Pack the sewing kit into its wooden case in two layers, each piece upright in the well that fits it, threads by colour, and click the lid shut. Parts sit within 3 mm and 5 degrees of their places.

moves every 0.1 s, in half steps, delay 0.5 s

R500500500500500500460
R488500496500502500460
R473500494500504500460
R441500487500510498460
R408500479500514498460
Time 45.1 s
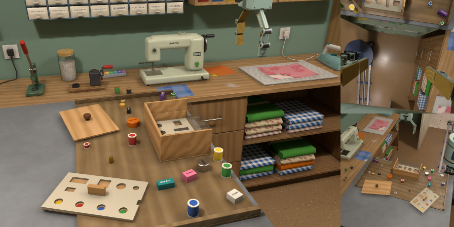C526 R579584568500600500474500597176e619414498

R381500473501518496460
R369502471501520496460
R367502471500522498460
R365500471500522500463
R365500469500520500500
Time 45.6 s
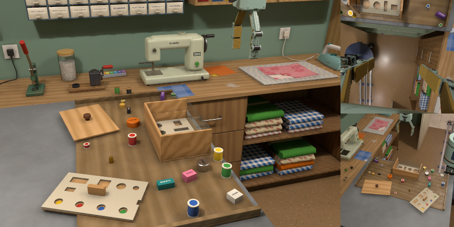C526 R571584567501600500479500598139e615415497

R363502470500520500500
R365508471500522502500
R367518471500522502500
R371540471500520502500
R378568475500518502500
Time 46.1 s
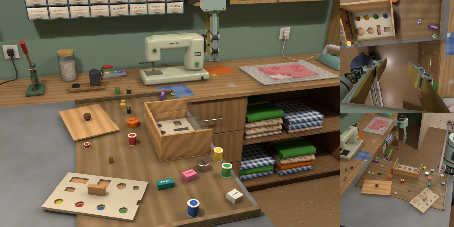C526 R537584559506600500498500600067e596421495

R390588477500518502500
R394596477499516504500
R396600478499516504500
R398600480499516504500
R400604480500516502500
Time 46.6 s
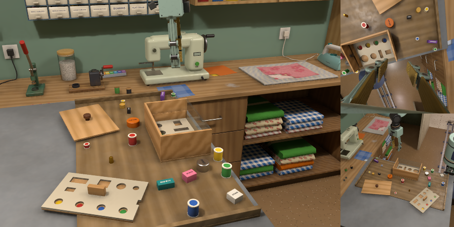C526 R503589551509600499517499599066e573434494

R404604481500516502500
R418600483501514504500
R435588488501510506500
R459562493501506506500
R478536499
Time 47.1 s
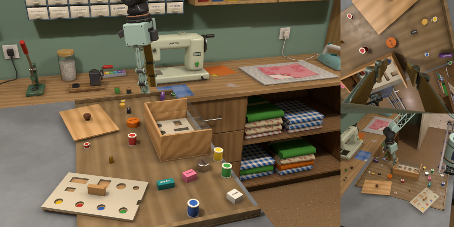C526 R476614546511599497531500595066e549457497

R494516501
hold
hold
hold
R502502502
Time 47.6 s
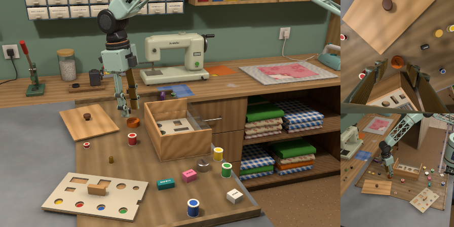C526 R458635542512599496540499591066e532481498

R502514502
R501524504
R499532504
R500530502
R500524500
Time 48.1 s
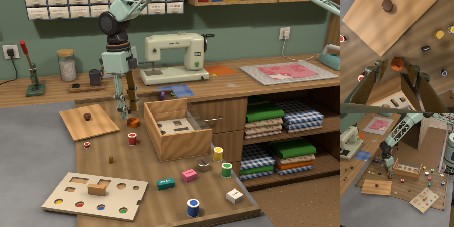C526 R458636542510599496540500592066e532482498

R500514500
R500506500
R500502500500502502500
hold
R500500500500500500482
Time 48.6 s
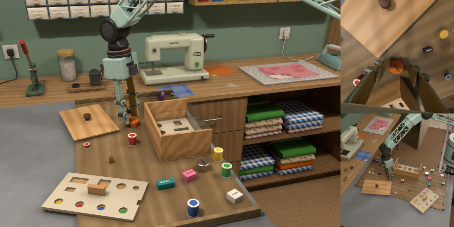C526 R458643542510599496540500592066e531486500

hold
hold
hold
hold
R500500500500500500497
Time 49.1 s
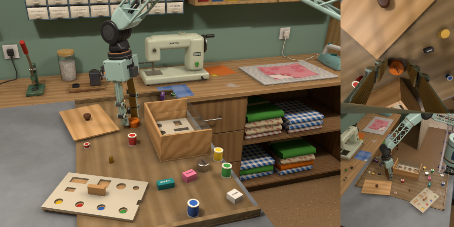C526 R458644543509599496541500591066e531486500

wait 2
R500480500
R500458500
R500422500
R502400498
R511388492
R525394480500502500500
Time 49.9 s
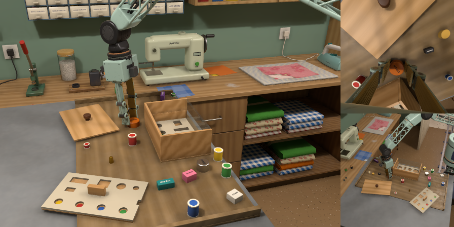C526 R458644542509599496541500591049e531487500

R549426459498506498500
R574458439498508498500
R590486427498510498500
R600494421498510498500
R602500417497512495500
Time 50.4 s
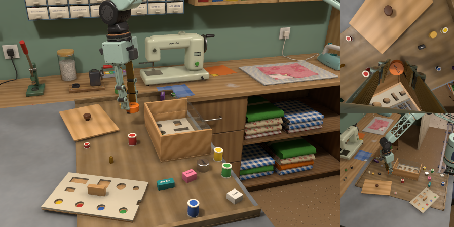C526 R459624542509600496541500591049e537473496

R602500417497512495500
R602500417497510495500
R605500415497510495500
R597502422497510495500
R586504431497510495500
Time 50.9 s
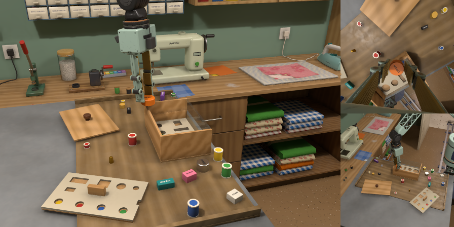C526 R481613524507600496548500588049e552447485

R567516446497508495500
R547534461
R525568480497502495500
R509592491
R502594498
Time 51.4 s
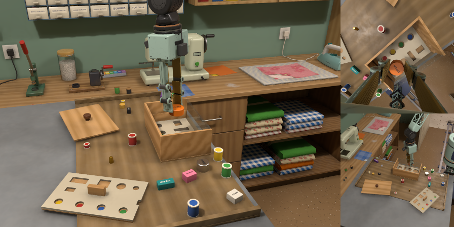C526 R504613505506600496555500583049e561434477

R500574500
R500546500
R500526500
hold
R502502500
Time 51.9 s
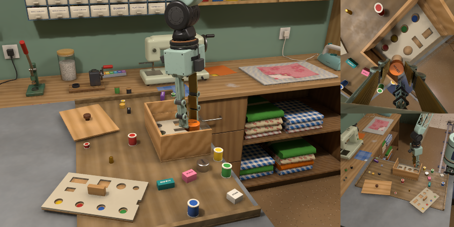C526 R515626497508600494559500581049e558437477

hold
R500500500
hold
R498504500
R496510501
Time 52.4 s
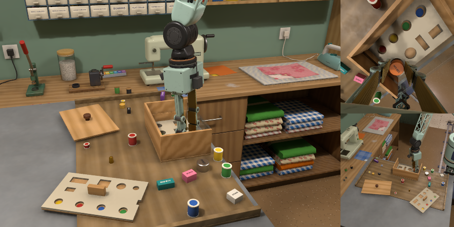C526 R515637497508599494559500581049e551445480

R496512501500500498500
R498512500
R500510498
R500510500
R500510500
R500512500
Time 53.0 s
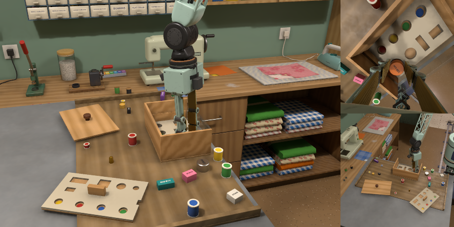C526 R515638497508599494559500581049e550446481

hold
hold
hold
hold
R500500500500500500506
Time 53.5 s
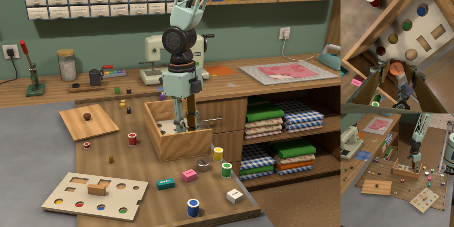C526 R514641497509599494559500581049e548449481

hold
hold
hold
hold
hold
R500480500
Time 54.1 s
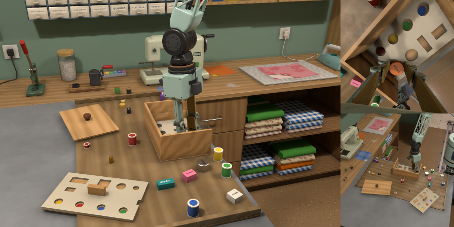C526 R514642497509599494559500581051e548449481

R500454500
R500416500
R502392498
R514388490498500498500
R530404478497500495500
R555444460495500493500
R578482443493500491489
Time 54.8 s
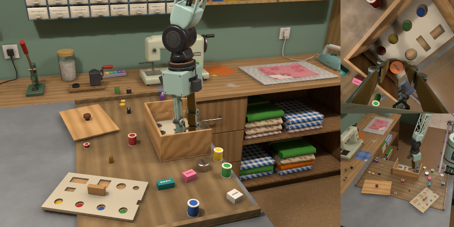C526 R514638497509599494559500581056e550446480

R587530437492500489500
R580564442492500489500
R559580459493500491500
R537576473495500493500
R518552487
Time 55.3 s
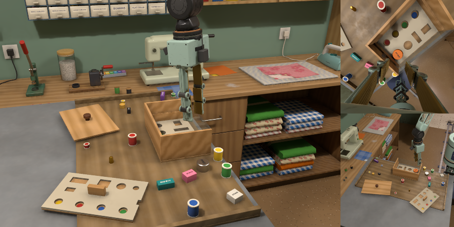C526 R520614492510599493559500581056e566429472

R505530495
R502510498
hold
hold
hold
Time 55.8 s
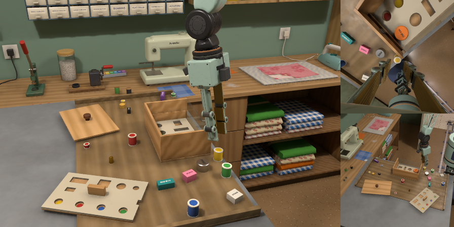C526 R538628480516598489558500581045e560434473

R500514502
R500528502
R498536502
R500532500
R500524500
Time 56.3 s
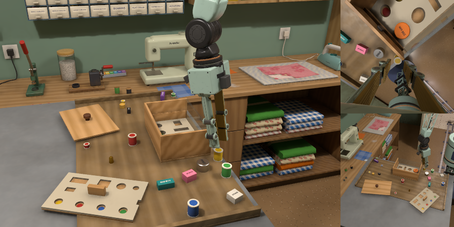C526 R538632479517598488558500581045e557437474

R500518500
hold
hold
R500500500500500500483
R500500500
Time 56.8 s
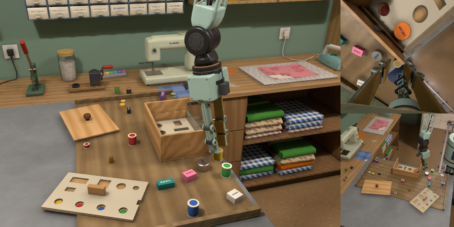C526 R538638479517598488558500581045e552442476

hold
hold
hold
R500500500500500500496
hold
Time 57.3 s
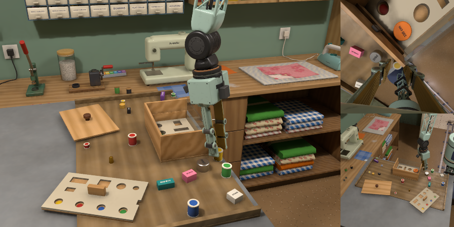C526 R538640479517598488558500581045e551444477

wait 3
R500480500
R500454500
R500416500
R498392502
R487378508498492498500
R467386517498482498500
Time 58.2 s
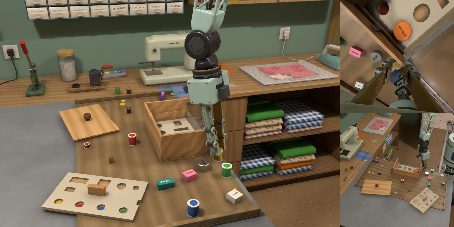C526 R538640479517598488558500581030e551444477

R434418534499464496500
R405454548499448496500
R383484560500436498500
R379502564502432500500
R383522562502434502500
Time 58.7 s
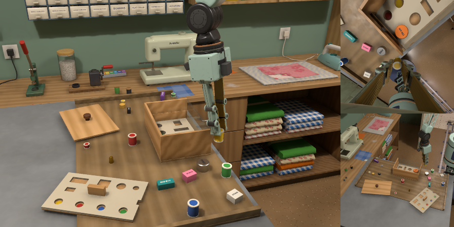C526 R537619480516598489557500582030e566428469

R390548557503438505500
R412582547503448505500
R436606532503462507500
R465606519503478507500
R485586508503490507500
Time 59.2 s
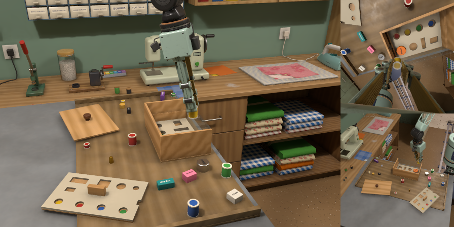C526 R514606492522597495515501599030e561431468

R496556501
R500530500
R500512500
hold
R500502500
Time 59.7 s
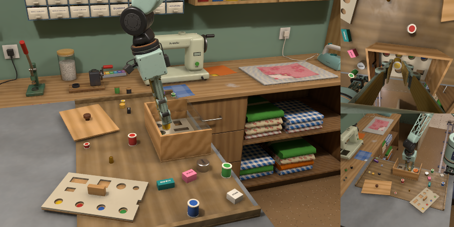C526 R494626503523597504476502597030e542451473

hold
hold
R500504500
R502508500
R502512500
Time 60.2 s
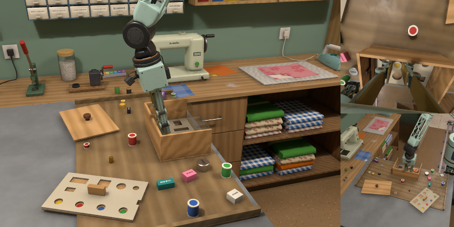C526 R493634503520598505474500597030e539455474

R502512500
R500512500
R500512500
R500512500
R500510500
R500506500
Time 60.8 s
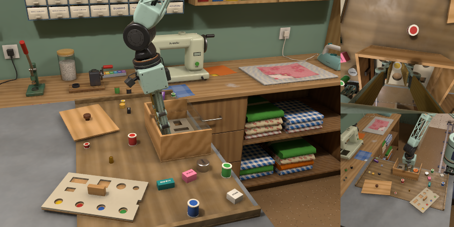C526 R494635503520598505474500597030e539455474

hold
hold
R500500500500498500510
hold
R500500500500500500500
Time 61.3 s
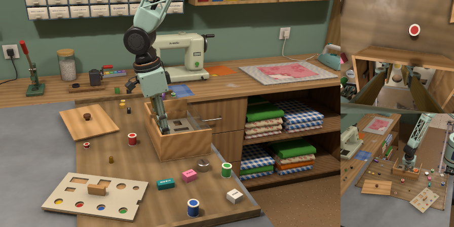C526 R494638503520598505474500597030e537457474

hold
hold
hold
R500482500
R500460498
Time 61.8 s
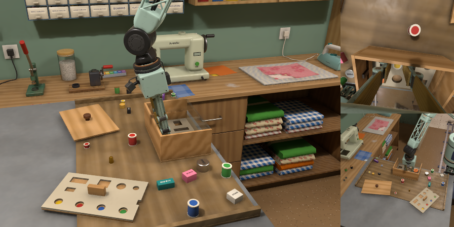C526 R494639503520598505474500596040e537458474

R506426489500498500500
R510408473500496500500
R521416445498490502500
R531444418495486503500
R541476397495482503500
R545492384493480503500
R546502378491480503500
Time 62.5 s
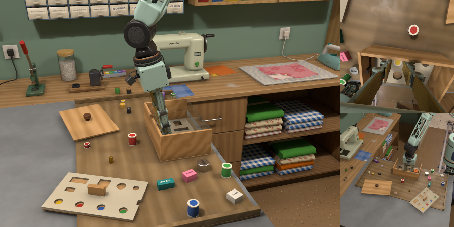C526 R494631502520598505473500596040e541452472

R545512380492480501500
R542538389492482501500
R535564404492484501500
R527576429492490501500
R522570451492492501500
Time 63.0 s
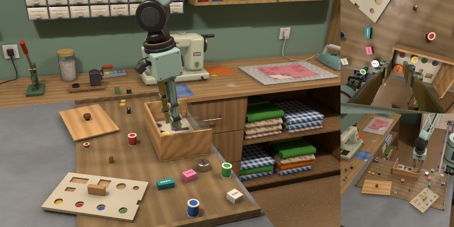C526 R502618481514599506461500592040e552436458

R512548474
R504528490
R500510498
hold
hold
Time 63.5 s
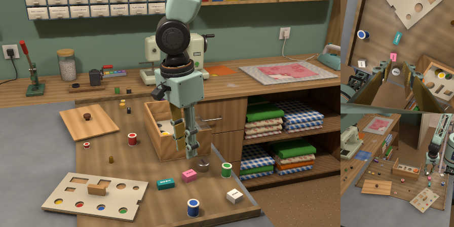C526 R512629455511599505447502585040e548436444

hold
R500514502
R500526502
R500534502
R500530500
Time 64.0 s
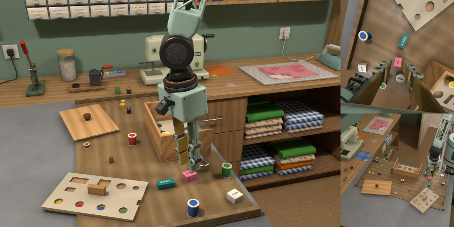C526 R513636452511599502446504584040e544441444

R502522500
R500516500
R500508500
hold
hold
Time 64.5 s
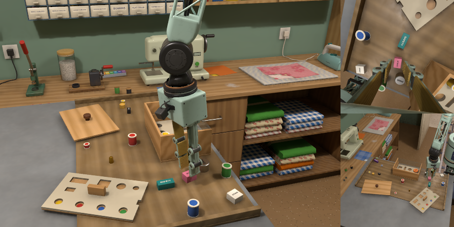C526 R513640452511599502446505584040e541444444

R500498500500498500483
R500500500
R500500500500500500500
hold
hold
hold
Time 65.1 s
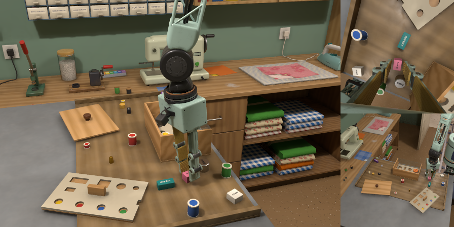C526 R513644452511599502446504584040e538447445

R500482502500500500495
R499460506500498500500
R498426524500490500500
R497406546500480500500
R495396568500470498500
R493404584500464498500
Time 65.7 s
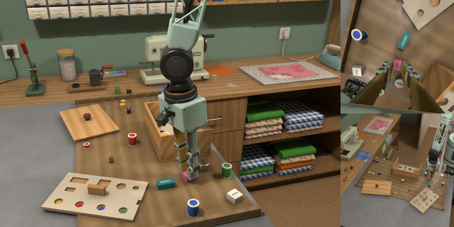C526 R513644452511599502445505584026e538447445

R490418600500458498500
R490432612502454498500
R489458620504450499500
R490482626504448499500
R490498630504446499500
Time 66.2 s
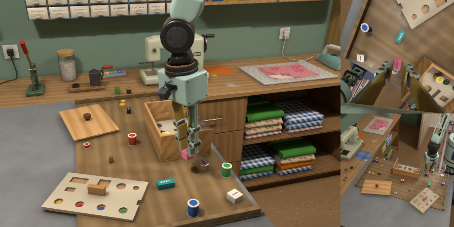C526 R513625460510600503435504576026e552433448

R489500632504444501500
R490502630506444503500
R492502628506446503500
R491502622506450501500
R490510612506454501500
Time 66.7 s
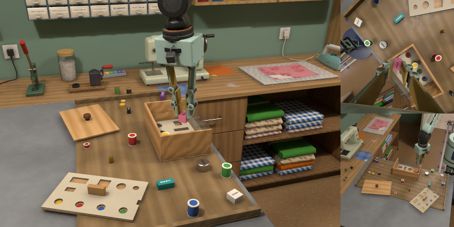C526 R510610488508599506410505542026e564427461

R494534590506462501500
R496560564504472501500
R496588538504484501500
R499602518504492501500
R501594504
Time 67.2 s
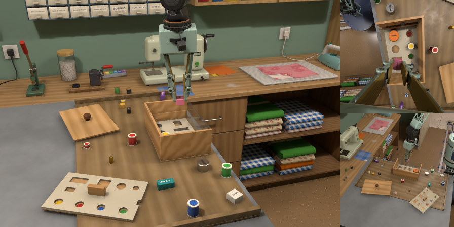C526 R508610521504600508400504496026e566431479

R502572500
R500546498
R500524500
R500508500
hold
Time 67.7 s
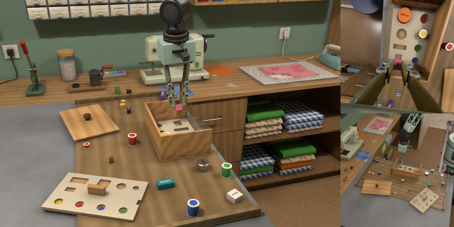C526 R506626536503599510404505474026e559444492

hold
R500502500
R500506500
R500510500
R500512500
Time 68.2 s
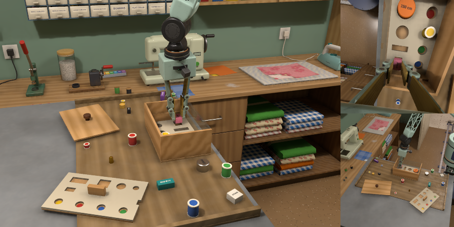C526 R507637536502599511404505474026e554450494

R500510500
R500512500
R500512500
R500512500
R500510500
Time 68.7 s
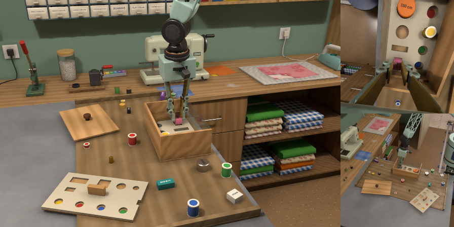C526 R506639536502599511404505474026e553451495

R500508500500500502500
hold
hold
R500500500
hold
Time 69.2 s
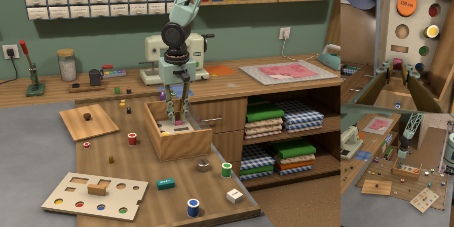C526 R506641536502599511404505474026e552453496

hold
hold
hold
hold
R500500500500500500510
R500500500500500500509
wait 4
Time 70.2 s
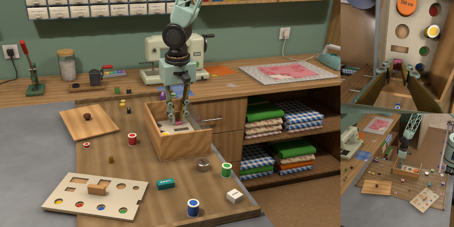C526 R506642536501599511404504474026e552454496

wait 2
R500480500
R500456500
R500420500
R500400502
R498404516500502498500
R492430537498506498500
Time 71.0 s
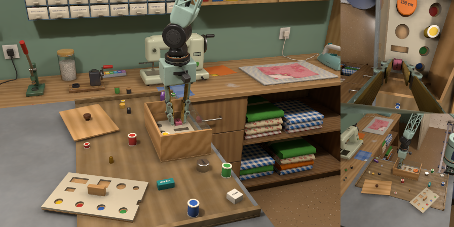C526 R506642536501599511404504474035e552454496

R483466572496510499500
R478490602494514499500
R474502624494516501500
R471504633494516501497
R471502635495516503500
